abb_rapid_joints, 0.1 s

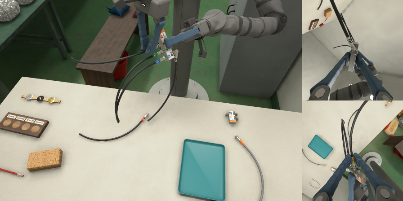R joints 96 7 -70 48 125 -137 -50, 691 -98 323, 10 -8 -99, -65 -76 0, 6. L joints 44 28 -57 110 -6 -29 28, 638 -49 304, 75 -65 12, 43 62 66, 16. Camera 1228 13 753, -61 -13 -78, -16 99 -4
T_ROB_R: MoveAbsJ [96.2,7.0,-70.2,47.7,124.8,-137.5,-49.9], vmax, fine, tool0;
T_ROB_R: g_MoveTo 6.4;
T_ROB_L: MoveAbsJ [44.4,28.2,-56.9,109.9,-5.8,-28.7,27.6], vmax, fine, tool0;
T_ROB_L: g_MoveTo 16.4;

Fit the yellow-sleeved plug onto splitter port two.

T_ROB_R: MoveAbsJ [96.0,7.4,-70.4,48.6,125.2,-137.5,-49.2], vmax, fine, tool0;
T_ROB_R: g_MoveTo 2.7;
T_ROB_L: MoveAbsJ [44.3,28.2,-56.8,109.9,-6.0,-28.6,27.5], vmax, fine, tool0;
T_ROB_L: g_MoveTo 0.2;
